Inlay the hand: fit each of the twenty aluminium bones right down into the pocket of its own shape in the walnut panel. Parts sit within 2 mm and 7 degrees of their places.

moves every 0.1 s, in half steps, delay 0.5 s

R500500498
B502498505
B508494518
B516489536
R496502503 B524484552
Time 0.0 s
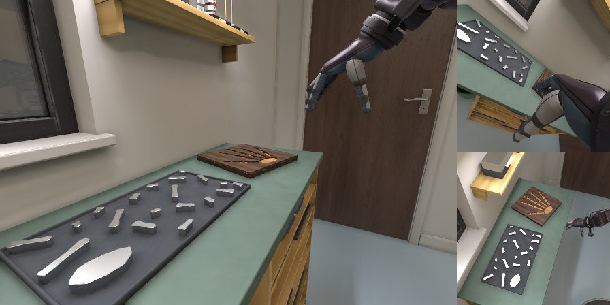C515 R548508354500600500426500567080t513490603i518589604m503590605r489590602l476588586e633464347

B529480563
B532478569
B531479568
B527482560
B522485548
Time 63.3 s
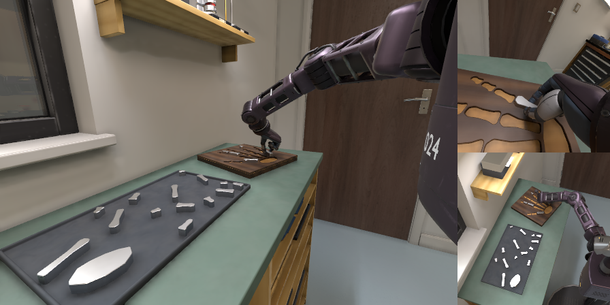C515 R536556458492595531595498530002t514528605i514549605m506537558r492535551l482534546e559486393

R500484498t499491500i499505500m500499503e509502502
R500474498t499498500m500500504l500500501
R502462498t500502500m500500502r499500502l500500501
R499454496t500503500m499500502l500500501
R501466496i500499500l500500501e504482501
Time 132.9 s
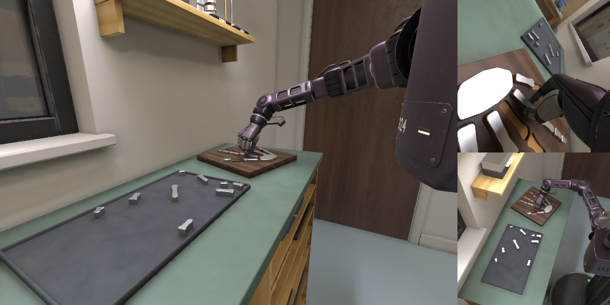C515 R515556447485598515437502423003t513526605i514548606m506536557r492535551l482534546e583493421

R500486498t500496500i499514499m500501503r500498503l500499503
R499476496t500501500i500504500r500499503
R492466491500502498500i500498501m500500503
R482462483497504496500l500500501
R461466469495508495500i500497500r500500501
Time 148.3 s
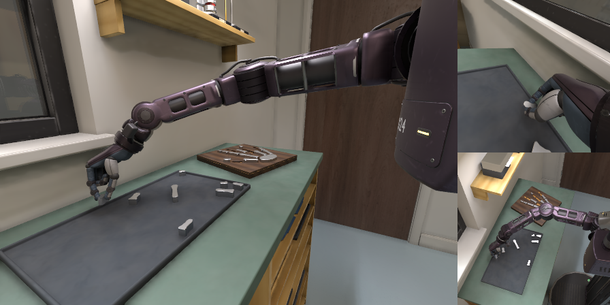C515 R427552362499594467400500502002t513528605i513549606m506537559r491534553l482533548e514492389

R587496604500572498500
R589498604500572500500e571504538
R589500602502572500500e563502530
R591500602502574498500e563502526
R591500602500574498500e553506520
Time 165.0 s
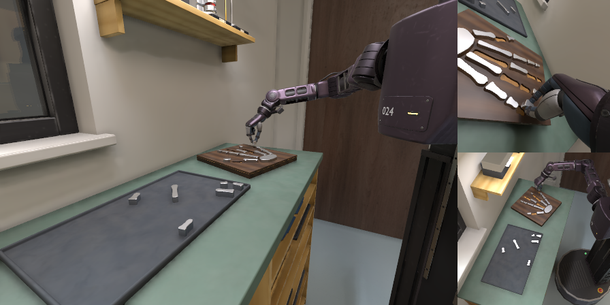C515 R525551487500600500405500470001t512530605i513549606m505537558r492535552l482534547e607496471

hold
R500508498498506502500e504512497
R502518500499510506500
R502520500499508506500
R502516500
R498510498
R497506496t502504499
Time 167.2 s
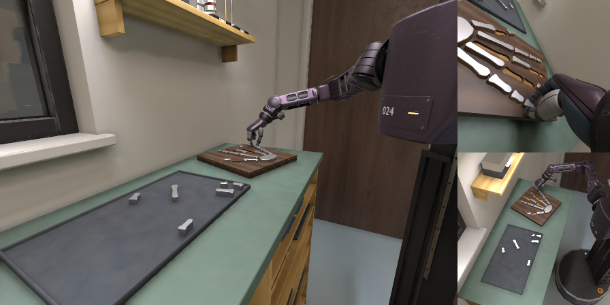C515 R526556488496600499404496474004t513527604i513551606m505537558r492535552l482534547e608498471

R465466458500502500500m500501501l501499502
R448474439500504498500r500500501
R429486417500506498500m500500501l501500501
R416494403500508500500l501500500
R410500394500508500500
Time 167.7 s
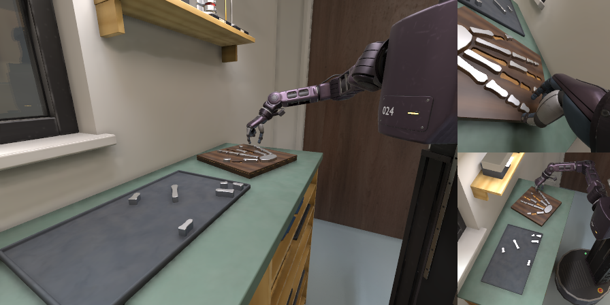C515 R525551487496600499404496474019t513517605i513561606m505536561r492534555l481534548e609497471

R410500392500508500500
R412500392500506500500
R414498391500508500500
R413498389498508500500
R414498391498508500500e381472468
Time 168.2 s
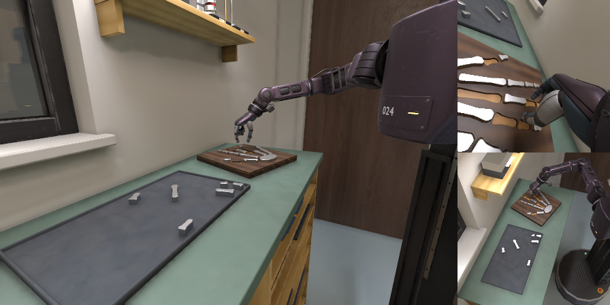C515 R509547469497600500402497478018t513518605i513561606m505536562r492534556l483533550e600492473

R416500391500508500500e383472459
R418498393500508500500e385480449
R420498392500508500500e389486438
R423498394500508500500e395492430
R422498392500508500500e402500422
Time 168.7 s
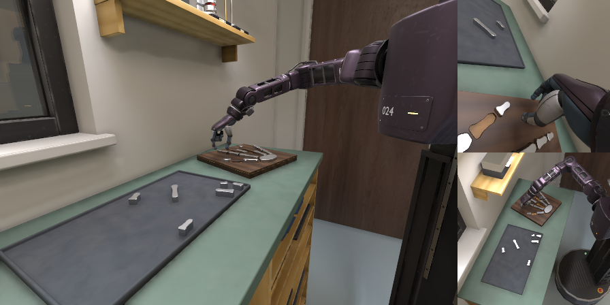C515 R488547442498600500401498484018t513518605i513561606m505536562r492534556l483533550e574485471

R424498391500508500500e406500411
R424498389500508500500
R424500391500508500500
R426512391500506500500
R429526394500506500500
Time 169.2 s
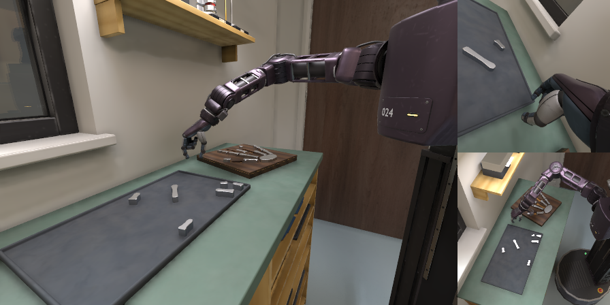C515 R469547418499600500401499490018t513518605i513561606m505536562r492534556l483533550e545480457

R439534406500506502500
R451532424500506502500
R467524450
R479516470
R491508488
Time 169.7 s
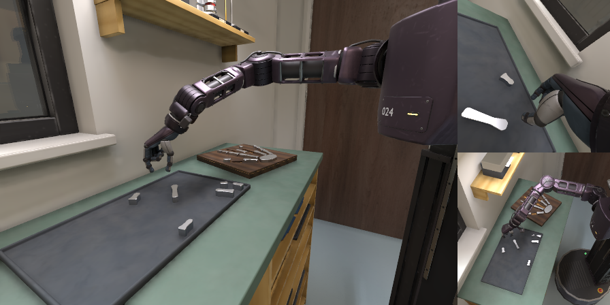C515 R448549387500600500400500497018t513518605i513561606m505536562r492534556l483533550e523483431

hold
hold
hold
hold
hold
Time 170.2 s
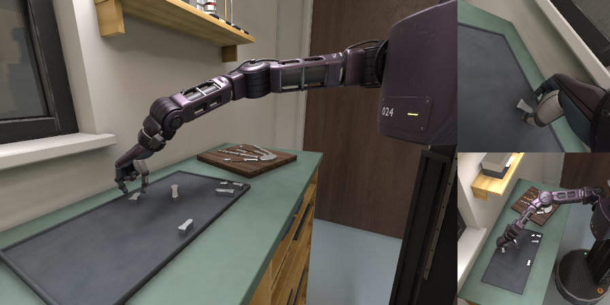C515 R438556372500600500400500500018t513518605i513561606m505536562r492534556l483533550e516492409

hold
R504498499
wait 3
R502508500t500505500i500494500e496500493
R502520500
R502520500t500505500i500494500
R502514498t500505500i500493500
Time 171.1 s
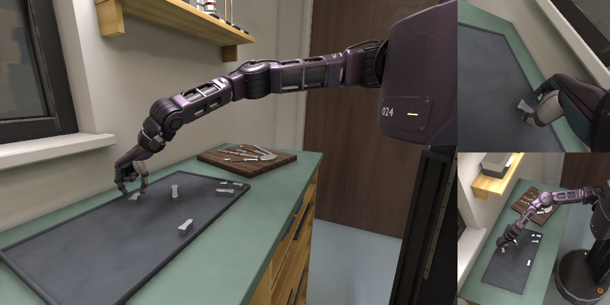C515 R438556373500600500400500500018t513518605i513561606m505536562r492534556l483533550e516492409

Rt500504500i501493500
Rt500504500i501493500
Rt500505500i501493500
Rt500502499i500497499
Rt500504499i500495498m500500499r500500499l500500499
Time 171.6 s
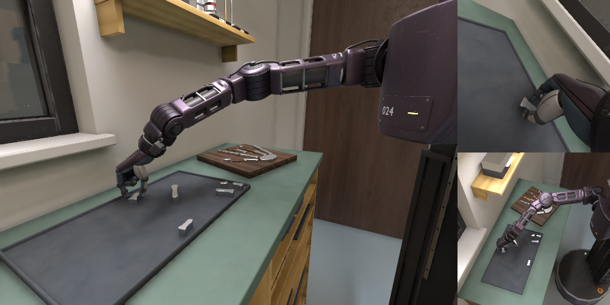C515 R438559373500600500400500500010t513523605i513555606m505536562r492534556l483533550e516493408

R504498497m500500498r500500498l500500498
R504488497m500500497
R504476499r500500498l500500498
R508466507500496500500
R513462516500490500500
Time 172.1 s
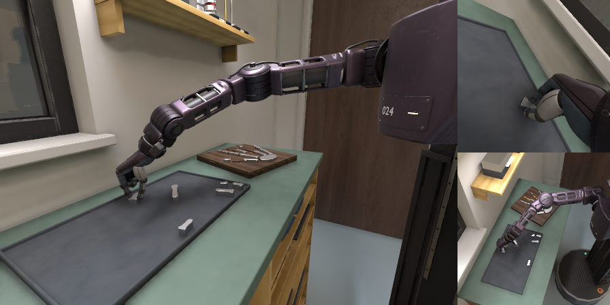C515 R438559373500600500400500500005t513525605i513549606m505536562r492534556l483533550e516493407

R528460535502478500500m500500498r500501499
R544460554502464500500
R562462573500452500500
R575468586498442498500
R587478592500438498500
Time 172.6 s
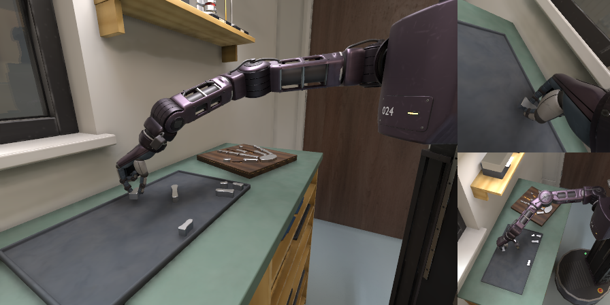C515 R439555374500600500400500498005t513525605i513549606m505536560r492534553l482533547e516491410

R591484593500436500500
R597492592500436500500e584510599
R601498593500434498500e587516586
R608500594500434498500e587516574
R609500592500436498500
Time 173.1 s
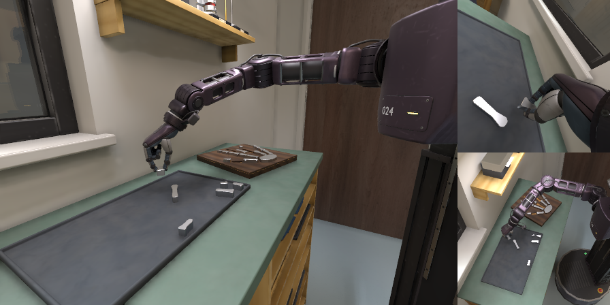C515 R452546390500600500408500462005t513525605i513549606m505537558r492535552l482533547e525484434

R615502592500434498500
R617508590500436498500
R604520576500444498500
R587528564500454498500
R560528541500470498500
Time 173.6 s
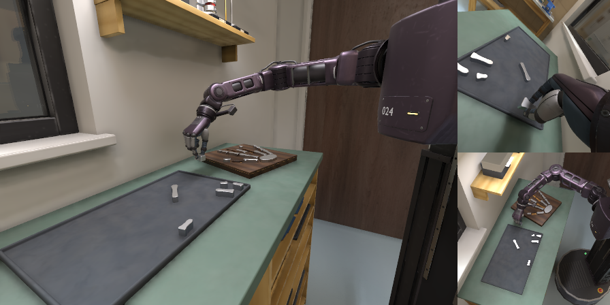C515 R476545414499600500441500419005t513525605i513549606m505537558r492535552l482533547e546487458

R536520523500482498500
R519512510
R509504504502496500500
hold
hold
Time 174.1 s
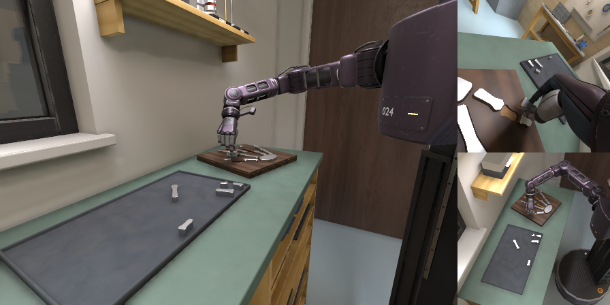C515 R501549434499600500484500401005t513525605i513549606m505537558r492535552l482533547e564490468

R500500498
hold
hold
hold
hold
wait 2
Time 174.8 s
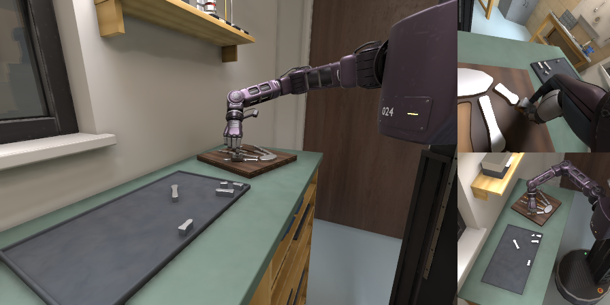C515 R504552436500600500490500401005t513525605i513549606m505537558r492535552l482533547e567490469

hold
R499508496502502500500
R499516494504504497500
R499520494504504497500
R499516496
R502510498
R502506498
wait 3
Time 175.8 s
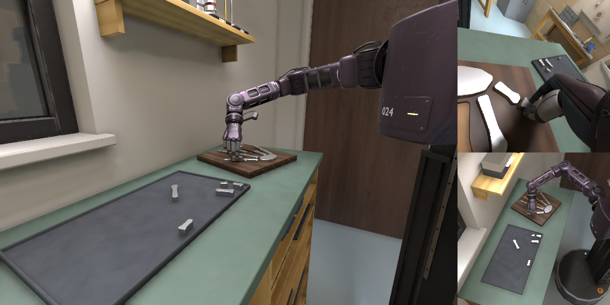C515 R504555436501600502487502401005t513525605i513549606m505537558r492535552l482533547e566491469

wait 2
R502502500t500502499i500498499
Rt499500500i500499500
Rt500498500i500502500
Rt500496500i499504500
R500498498t500491500i499513500m500500501r500500501l500500501
R500494498i499514499m500500502r500500502
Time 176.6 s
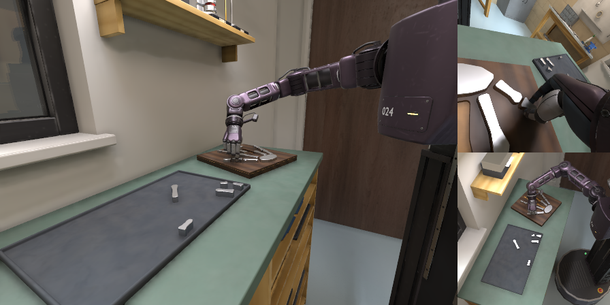C515 R504556436501600502488502401005t513525605i513549606m505537558r492535552l482533547e566492468

R500486498t500497500i499513499
R501476496i500503500m500500502l500500501
R498466488i500498500m500500502r500500501l500500501
R491462475t500501500m500500502l500500501
R480468453500502500500m500500502l500500501e480486494
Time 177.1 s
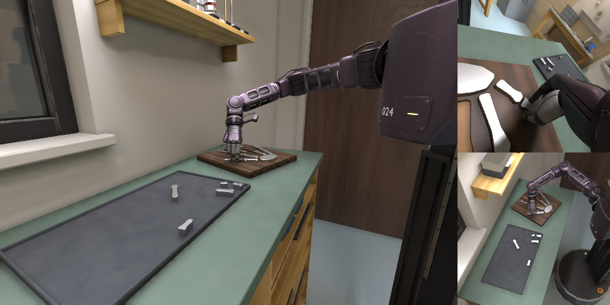C515 R504556436501600502487502401014t512519605i513555606m505537558r492534553l482533547e566492468

R471476430500504500500i500499500r500499501l500500501
R464486407500506500500
R464494389498506502500
R468500378498506502500
R476502374498506502500e437498464
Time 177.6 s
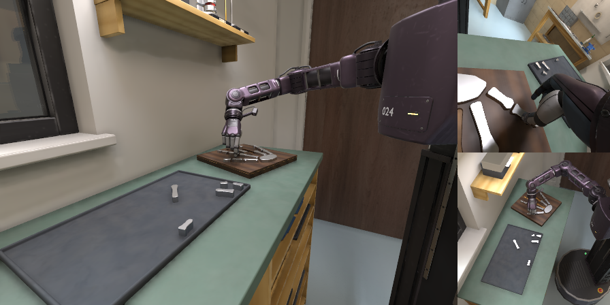C515 R503549433501600502487502401018t512518605i512561605m505536561r492534555l482533549e566490469

R486514376498506500500
R493526377498506500500
R499534390498506500500
R504530413498506502500
R508524439
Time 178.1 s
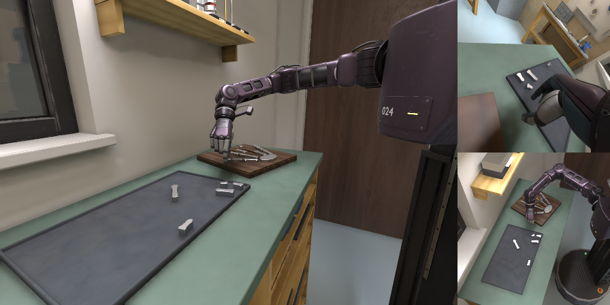C515 R495547407501600502483502402018t512518605i512560605m505536562r492534555l482533550e553490463

R506518462
R505508483498500500500
R503502493
hold
hold
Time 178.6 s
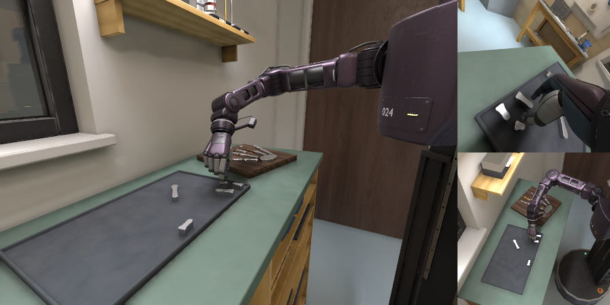C515 R494554381500600501478501403018t512518605i512560605m505536562r492533555l482533550e539491452

hold
R502512498t500506499i500496500e500498500
R502522500
R500520500t500506500i500496500
R500514500t500504500i500495500
hold
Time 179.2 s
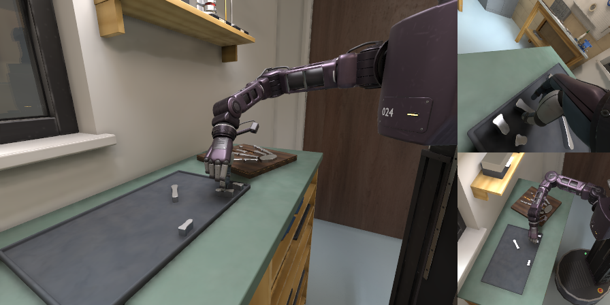C515 R494556378500600500478500403018t512518605i512560605m505536562r492533555l482533550e537493450

Rt500504500i500495500
Rt500504500i500495500
Rt500504500i500495500
Rt500504500i501495500
R502498498t500502499i500498499
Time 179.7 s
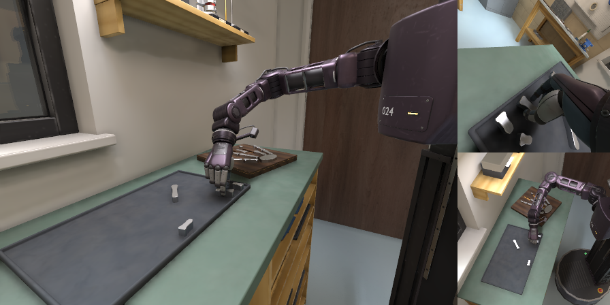C515 R494559378500600500478500403009t512524604i513556605m505536562r492533555l482533550e537494449

R502488498t501504499i501497499m500500498r500500498l500500499
R502478500t501506498i501495498l500500498
R500466508500504500500m500500497r500500498
R499462523500506500500t500505499r500501498l501500498
R494460548500512500500
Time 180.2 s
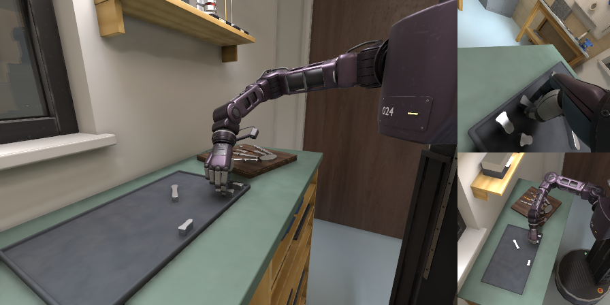C515 R494559378500600500478500403003t512528605i513551606m505536562r492533555l482533550e537494449

R493462575500516500500
R495464601500522500500
R498468619502526500500e572484552
R504476626502530500500e580484551
R510488625500530500500e581492544
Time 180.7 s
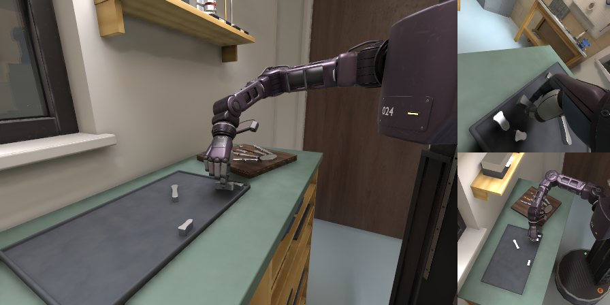C515 R494554380500600500475500403002t513529604i513550605m505537560r492534553l482533548e538491451

R517494621500530500500e582498538
R525498621502530500500
R535498617502530500500
R540500614500530500500
R548498611500530500500
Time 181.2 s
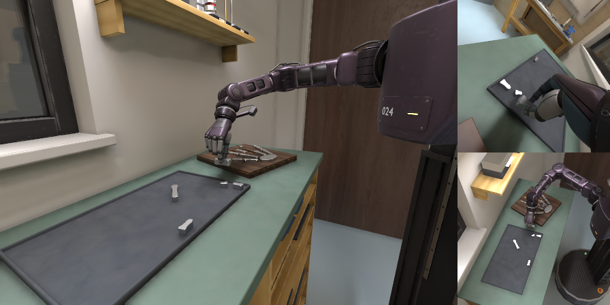C515 R492546402500600500459500409002t512528605i513550605m505537559r492534552l483533547e554488463

R553500607502530500500
R563504605502530500500
R568508600500528500500
R563518587500524500500
R555528568502520500500
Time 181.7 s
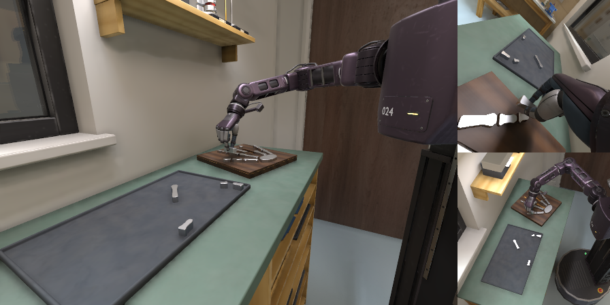C515 R499545436500600500435500424002t512528605i513550605m505537559r492534552l483533547e575488471

R538528543502514500500e532506497
R523520524t501505499i500495499m500500499
R510510510500504498500
hold
hold
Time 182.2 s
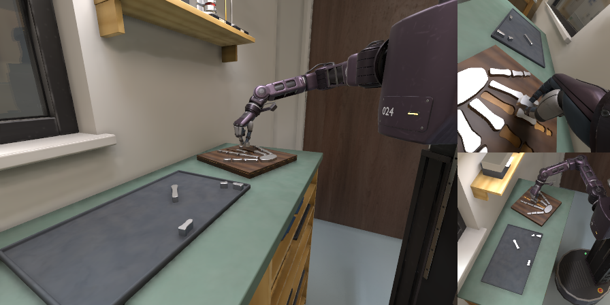C515 R514547462499600499418499443002t512528605i513550605m505537559r492534552l483533547e596487473

R500500498
hold
hold
hold
R500508498
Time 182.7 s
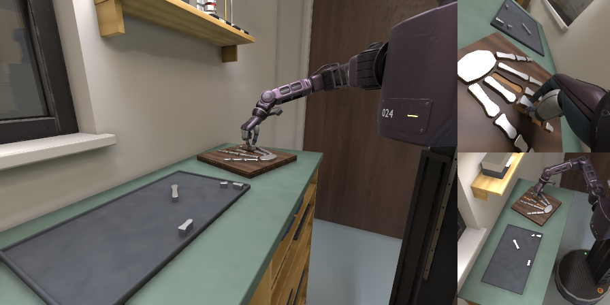C515 R520551469500600500414500449002t513529605i513550606m505537559r492534552l483533547e601488473

R500518500
R502520500
R500514498
R499510496
R500508498
R500504498
hold
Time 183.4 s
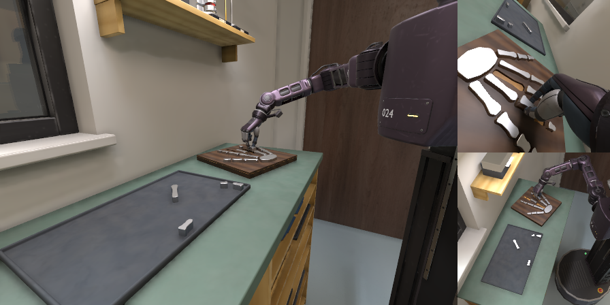C515 R520554470500600500414500449002t513529605i513550606m505537558r492534552l483533547e600488473

hold
hold
hold
R500500498t500503499i500498499
Rt500499500i500499500
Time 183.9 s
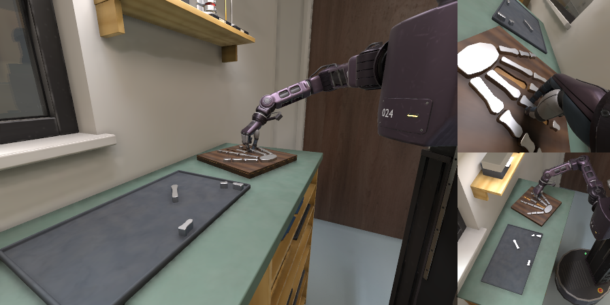C515 R520556470500600500414500449002t513528605i513550606m505537558r492534552l483533547e599488473

Rt500498500i500502500
Rt500496500i499504500
R500498498t500490500i499511500m500500501r500500501l500500501
R500494498t500492499i499512499m500500502r500500502
R500486498t500494500i500508500
R499476496t500499500i500502500m500500502l500500501
R492468489500502500500i500498500m500500502r499500501l500500502
R478464482i500498500
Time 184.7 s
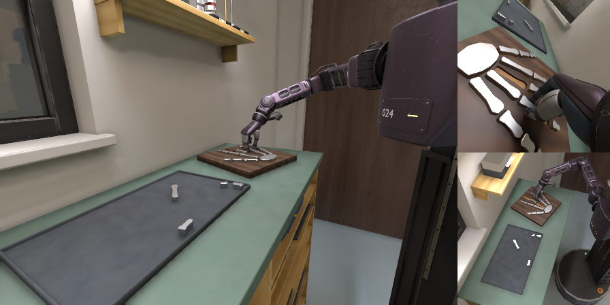C515 R520556470500600500414500449005t513526605i513551606m505537558r492534552l483533547e599488473

R456468466500504500500r500500501
R436476448500506500500
R415486428500508500500
R402494412500508500500
R400498404500508500500e400502492
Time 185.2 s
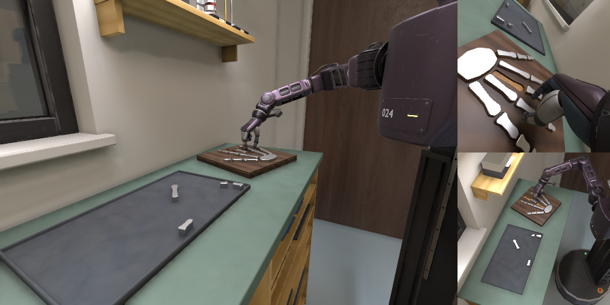C515 R519552469500600500414500449017t512519605i512561605m505536561r492534554l482533549e600487473

R404500402500510502500e397498485
R412498400500510502500e397496479
R420500400500510502500e402498472
R426498399500510500500
R431498396500510500500
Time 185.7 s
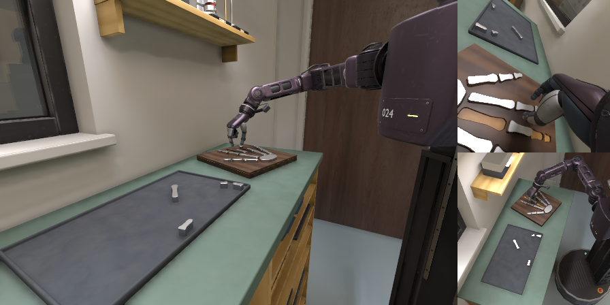C515 R503547455500600500412500453017t512519605i512560605m505536562r492534555l482533550e586488473

R439498394500510502500
R445500393500510502500
R451498392500510502500
R456502389500510500500
R462514387500508500500e429508433
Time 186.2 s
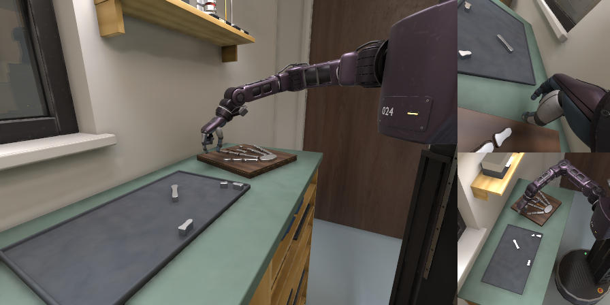C515 R481547431500600500408500461017t512519605i512560605m505536562r492534555l482533550e561488467

R468526388500508500500e431512427
R478530403500508502500
R485530419498506502500
R492524444498504502500
R497518466500504500500
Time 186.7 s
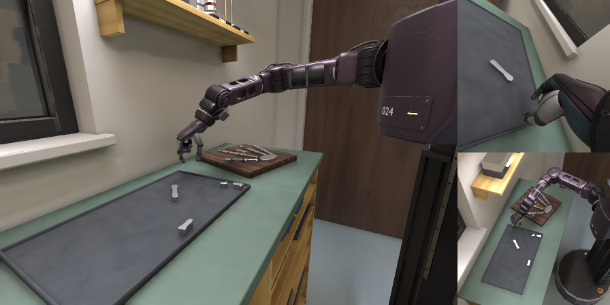C515 R467547404500600500405500468017t512519605i512560605m505536562r492534555l482533550e540489453

R501510484
hold
hold
hold
hold
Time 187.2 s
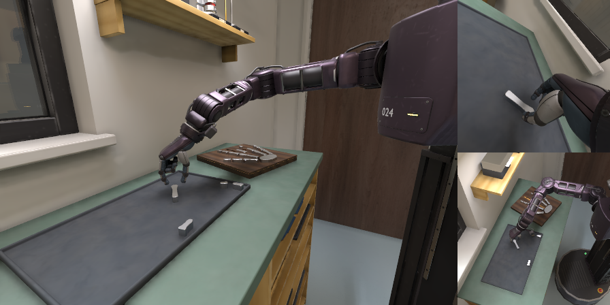C515 R461554382500600500403500474017t512519605i512560605m505536562r492534555l482533550e527494437

R502510500t500506500i500494500
R502520500
R502520498t500506500i500494500
R502512498t500506500i500494500
R502504498t500505500i501494500
Rt500506500i501494500
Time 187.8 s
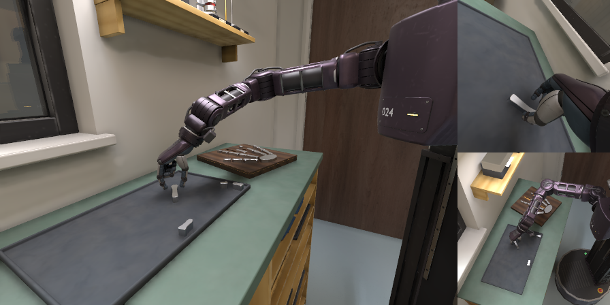C515 R461556380500600500403500475016t512519605i512560605m505536562r492534555l482533550e526495436

Rt500506500i501494500
Rt500504499i500496499
Rt501505498i501494498m500500498r500500498l500500499
R502498498l500500498
R502488498i501495498m500500497r500500497
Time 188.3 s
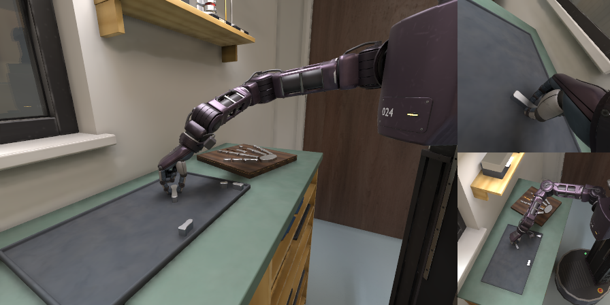C515 R461559380500600500403500475003t513528605i513551606m505536562r492534555l482533550e526497435

R502476500m500500497l500500498
R506466507500498502500
R510462516500496500500
R516460538500492500500e525470540
R524460556500490500500
R536464576500486500500
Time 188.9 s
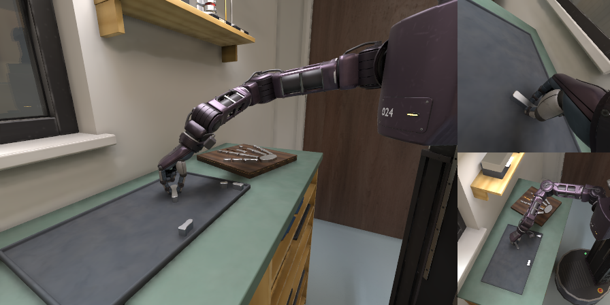C515 R461559380500600500403500475002t513529605i513549606m505537560r492534554l482533549e526496435

R548468590500484500500
R557476596500482500500
R561486596500482500500
R567494594500482498500
R573496593500482498500
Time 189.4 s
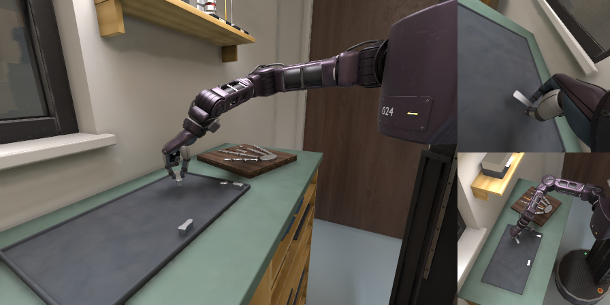C515 R464550387500600500404500471002t513529605i513549605m505537558r492534552l482533547e531491442

R579498592500482500500
R583500593502482500500
R588500590502482500500
R594500589502482498500
R600502587500482498500
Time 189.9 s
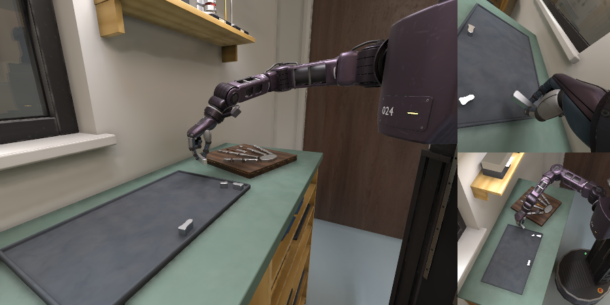C515 R477545411500600500410500457002t513529605i513549605m505537558r492534552l482533547e550488461

R601508583500482498500
R592520571500484500500e592502501
R577528557502486500500e571504497
R551526538e542506495
R531520522502496498500
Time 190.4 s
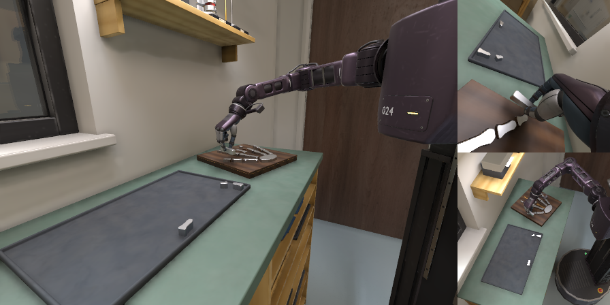C515 R498545434499600500418500443002t513529605i513549605m505537558r492534552l482533547e577488472

R514512509
R507506503500498500500
R502500500500498500500
hold
hold
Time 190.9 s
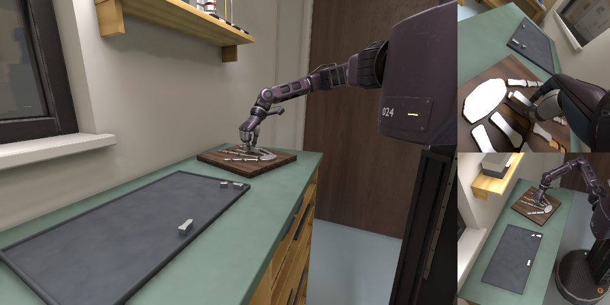C515 R519550451499600500425500434002t513529605i513549605m505537558r492534552l482533547e598488473

hold
hold
hold
R500510498502502500500
R500518498502504500500
